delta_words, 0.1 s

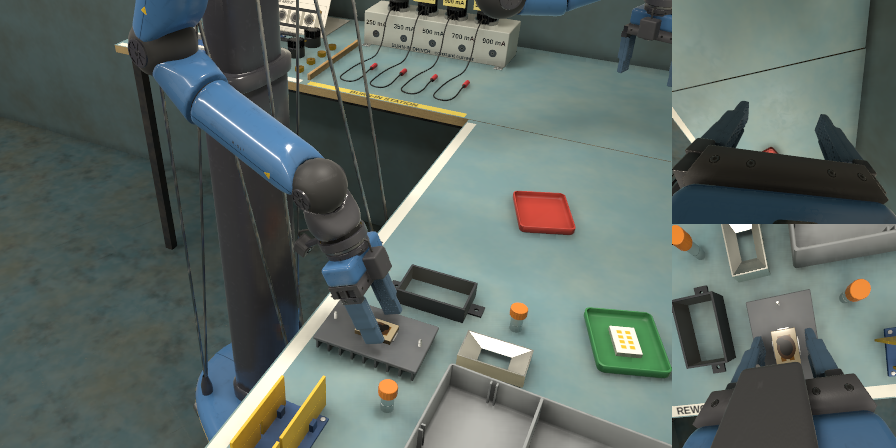R 66 664 714, 40 90 -20, -44 0 -90, 58. L 620 508 1263, 5 100 0, 65 -4 -76, 94. Base. Camera 712, 0 57 82, 100 0 0

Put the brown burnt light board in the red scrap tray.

R left 1 down 4 away 1 close 40 L right 0 B500500500
